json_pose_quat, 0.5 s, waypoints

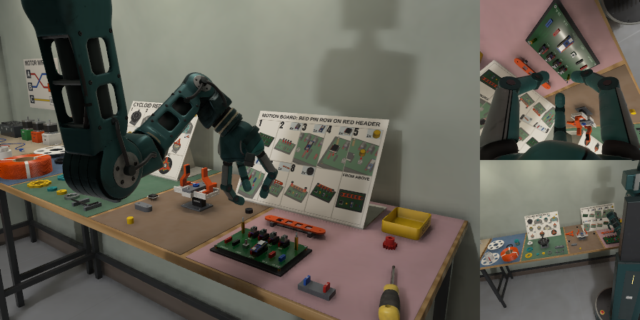R 432 71 145, 27 6 -96, -53 84 -10, 42, tips 0 -29 152, 25 15 152, -26 15 152. Base. Camera -70 -546 414, 59 77 -24, 79 -61 -2
{"arm": {"position": [0.432, 0.071, 0.145], "rotation": [0.139, -0.283, 0.949, -0.012], "gripper": 0.042, "thumb": [0.000, -0.029, 0.152], "index": [0.025, 0.015, 0.152], "middle": [-0.026, 0.015, 0.152]}, "base": [0.000, 0.000, 0.000]}

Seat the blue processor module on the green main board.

{"arm": {"position": [0.430, 0.051, 0.088], "rotation": [0.076, -0.005, 0.997, 0.011], "gripper": 0.026, "thumb": [0.000, -0.019, 0.152], "index": [0.018, 0.011, 0.152], "middle": [-0.018, 0.011, 0.152]}}
